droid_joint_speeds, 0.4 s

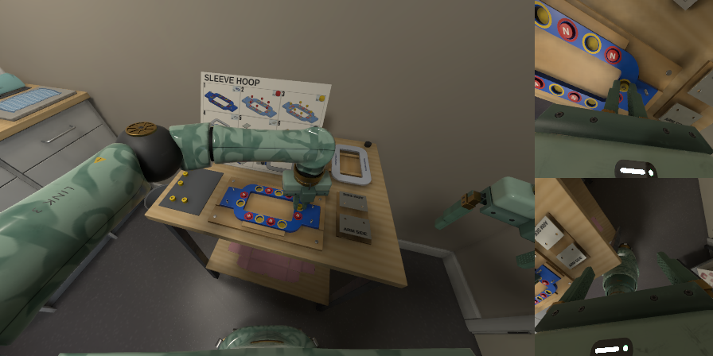R joints 129 100 -106 140 -128 128 -148, 290 -389 157, 0 0 -100, -59 -81 0, 110. L joints 94 -6 -97 77 117 -100 114, 445 -97 39, 0 0 -100, 0 -100 0, 15. Torso joints 290. Base. Head -1 48. Camera 164 -1 473, 66 -1 -75, -1 -100 0

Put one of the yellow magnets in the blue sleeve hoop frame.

[0.00, 0.00, 0.00, 0.00, 0.00, 0.00, 0.00, 0.00, -0.01, -0.01, 0.00, -0.01, -0.02, 0.01, 0.00, 0.73, 0.000, 0.000, 0.000, 0.000, 0.00, 0.00]
